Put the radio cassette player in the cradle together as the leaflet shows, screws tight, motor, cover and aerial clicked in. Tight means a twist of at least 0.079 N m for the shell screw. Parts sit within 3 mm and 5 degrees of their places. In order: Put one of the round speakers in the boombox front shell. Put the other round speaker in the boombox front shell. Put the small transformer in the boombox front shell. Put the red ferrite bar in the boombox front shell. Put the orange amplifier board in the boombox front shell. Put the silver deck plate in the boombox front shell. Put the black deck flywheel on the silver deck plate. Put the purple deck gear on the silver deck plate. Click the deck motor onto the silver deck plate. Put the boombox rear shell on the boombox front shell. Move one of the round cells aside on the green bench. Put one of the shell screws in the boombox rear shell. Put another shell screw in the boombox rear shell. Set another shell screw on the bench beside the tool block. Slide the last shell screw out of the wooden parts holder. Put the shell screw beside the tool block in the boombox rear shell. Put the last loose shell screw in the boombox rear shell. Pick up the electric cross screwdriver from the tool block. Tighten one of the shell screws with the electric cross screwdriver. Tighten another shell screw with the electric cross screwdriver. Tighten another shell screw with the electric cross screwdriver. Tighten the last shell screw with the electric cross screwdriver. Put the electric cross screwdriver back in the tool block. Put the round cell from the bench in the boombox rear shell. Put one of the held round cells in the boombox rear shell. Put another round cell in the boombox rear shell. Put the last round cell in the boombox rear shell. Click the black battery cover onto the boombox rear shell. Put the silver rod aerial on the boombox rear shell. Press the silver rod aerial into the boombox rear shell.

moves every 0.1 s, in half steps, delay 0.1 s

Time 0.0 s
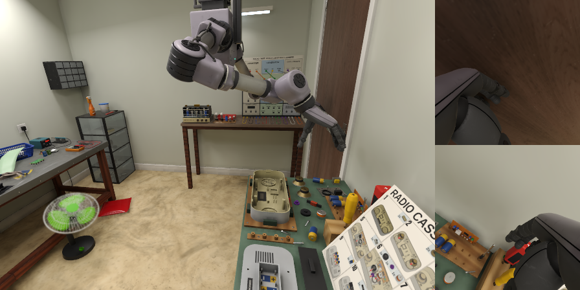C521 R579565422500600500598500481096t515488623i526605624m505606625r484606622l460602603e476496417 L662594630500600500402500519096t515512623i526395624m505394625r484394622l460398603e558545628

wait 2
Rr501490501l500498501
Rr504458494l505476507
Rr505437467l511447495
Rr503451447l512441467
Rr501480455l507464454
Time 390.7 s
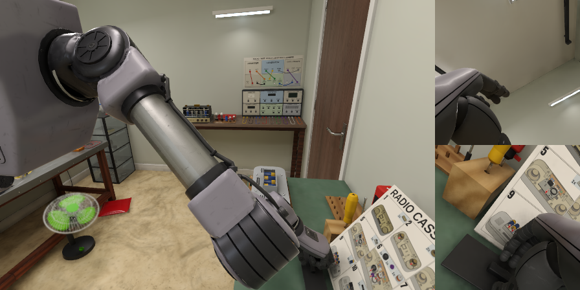C521 R562640373505600499598495481028t515525624i522569625m505569625r489540566l473538560e508555311 L346551438531517594501598482096t515512623i526395624m505394625r484394622l460398603e320557311

hold
Rt501503500i500497500m500497500
Rt501505500i500496500m500496500
R500502500500500500500i500496500m500496500
Rt501505500i500496500m500496500
Rt500505500i500496500m500496500
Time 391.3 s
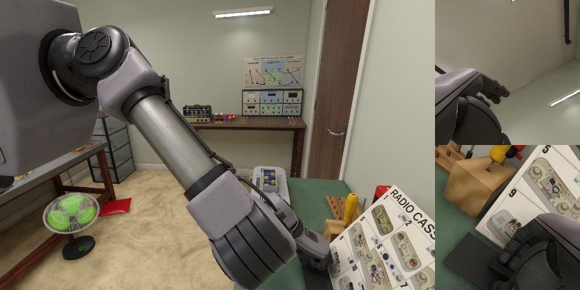C521 R562640374505600499598495481023t515528624i522565625m505565625r489540566l473538560e508555311 L346551438531517594501598482096t515512623i526395624m505394625r484394622l460398603e320557311

Rt500505500i500496500m500496500
Rt500506500i500501500m500501500
Rt500506500i500501500m500501500
R499504498t501507500
Rt501508499
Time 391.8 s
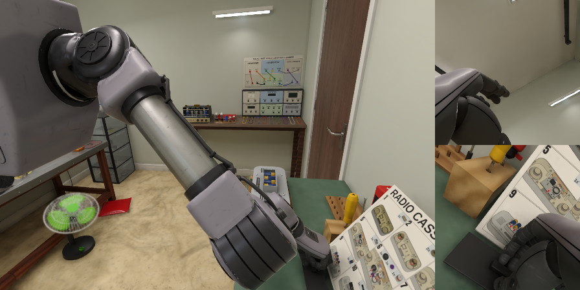C521 R562639374505600499598495481017t514532625i522564626m505564625r489540566l473538560e508554311 L346551438531517594501598482096t515512623i526395624m505394625r484394622l460398603e320557311

R500504497t501509499
Rt500509499
hold
Rt501507497i500495499m500496498r500500499l500500499
Rt502514494i499490497m500491497r500500497l500500497
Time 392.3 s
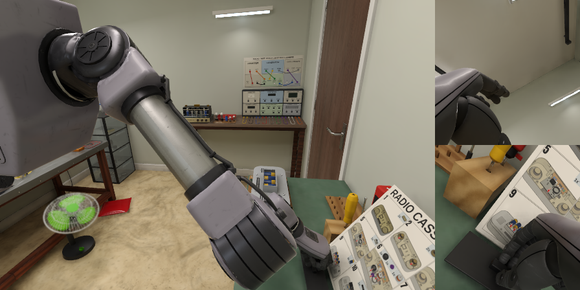C521 R562640374505600499598495481010t515540625i522564626m505564626r489540566l473538560e508555311 L346551438531517594501598482096t515512623i526395624m505394625r484394622l460398603e320557311

Rt503520491i499488496m500488495
Rm500490496r500500497l500500497
Ri499489497m500490496r500500497
Rr500500497l500500498
Rr500500497l500500498
hold
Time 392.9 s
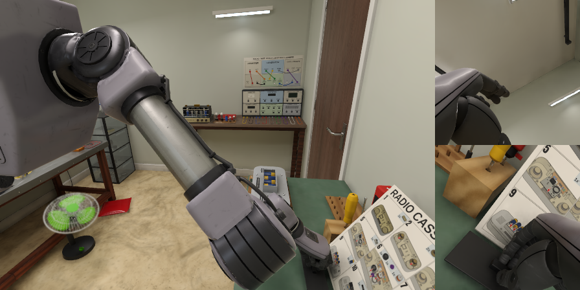C521 R562640373505600499598495481007t515541624i522562625m505562625r489540561l473538555e508555311 L346551438531517594501598482096t515512623i526395624m505394625r484394622l460398603e320557311

R497494500i499489496r500501497l500501498
R497480500
R489456506
R473432511r500501499l500501498
R460416517
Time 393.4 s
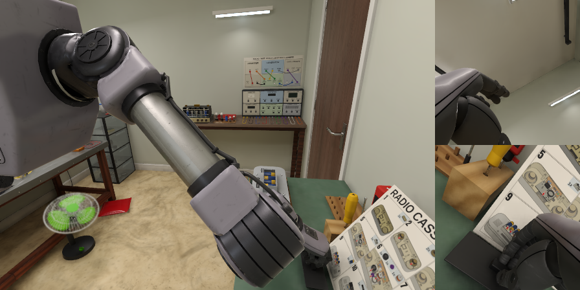C521 R561635374505600499598495481007t515540624i522562625m505562625r488541557l473539553e511551309 L346551438531517594501598482096t515512623i526395624m505394625r484394622l460398603e320557311

R455414518
R454414529r500501499l500501499
R453424550
R459442568
R469466573
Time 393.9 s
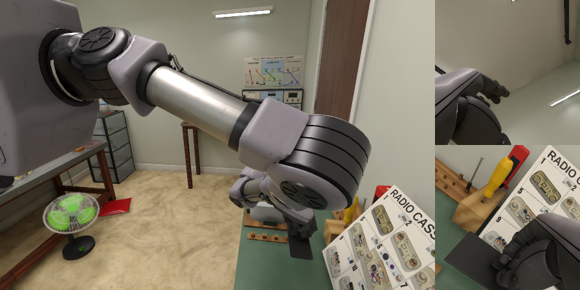C521 R550614381506600499598494481007t515540624i522562625m505562625r488543556l472540551e528528313 L346551438531516594501598482096t515512623i526395624m505394625r484394622l460398603e320557311

R482486573
R487496580
R485498594
R482498606
R481498612
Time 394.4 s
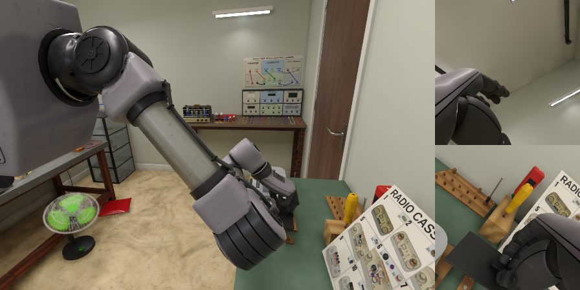C521 R545609402505600499598495481007t515540624i522562625m505562625r488543556l472540551e506564326 L346551438530517594501598482096t515512623i526395624m505394625r484394622l460398603e320557311

R483498611
R483498611
R481498612
R484498612502502499500
R484496612
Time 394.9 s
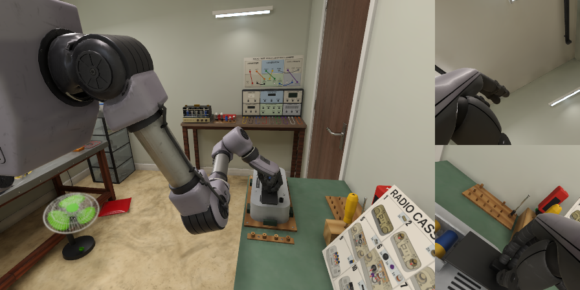C521 R540608435505600499598495481007t515540624i522562625m505562625r488543556l472540551e484578368 L346551438530517594501598482096t515512623i526395624m505394625r484394622l460398603e320557311

R486496608
R495496603
R521496593
R545496569
R561498536
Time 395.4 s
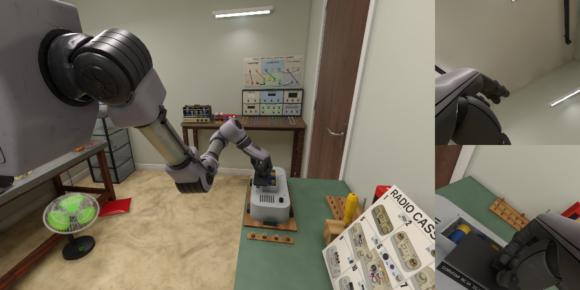C521 R539607460505600499598495480007t515540624i522562625m505562625r488543556l472540551e479571390 L346550438530516594501598482096t515512623i526395624m505394625r484394622l460398603e320557311

R556504506
R533514494
R510516497
R500510500
hold
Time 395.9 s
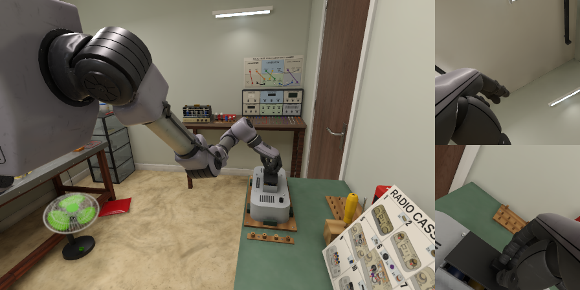C521 R550609464505600499598495480007t515540624i522562625m505562625r488543556l472540551e485565396 L346551438531517594501598482096t515512623i526395624m505394625r484394622l460398603e320557311

hold
hold
hold
R500502500501498502500
R497504500502498503500
R497506500502498506500
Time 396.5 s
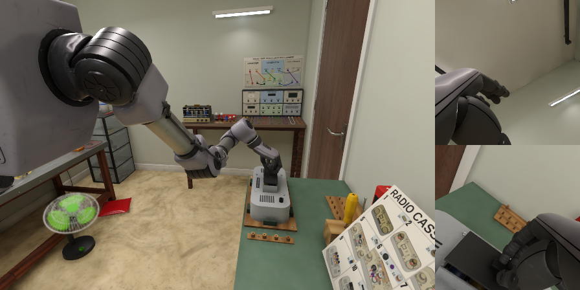C521 R550610464505600500598496481007t515540624i522562625m505562625r488543556l472540551e485566396 L346551438531517594501598482096t515512623i526395624m505394625r484394622l460398603e320557311

R497508500502498506500
R500510500
R499512498
hold
hold
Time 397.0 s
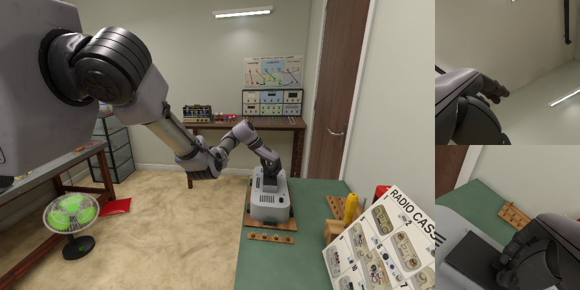C521 R549612464502600501598499482007t515540624i522562625m505562625r488543556l472540551e485566395 L346551438531517594501598482096t515512623i526395624m505394625r484394622l460398603e320557311

R500502500
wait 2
R500506500t503524489i499487495m500489495
R500510500t504531484i499483493m500485493
R498514501t505532483i499483493
R497518500
R499522498
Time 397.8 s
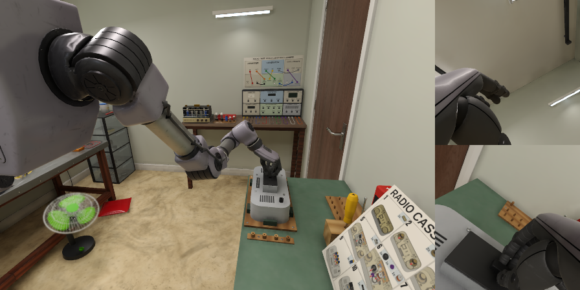C521 R549612464502600501598498482006t514540624i522561625m505561624r488543556l472540551e485566395 L346551438531517594501598482096t515512623i526395624m505394625r484394622l460398603e320557311

R498526497t506533483m500485493
R498530497i499484494
R498532497
R498534497
R498536497
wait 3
R498530497
R498522497
R498514497
R498508497
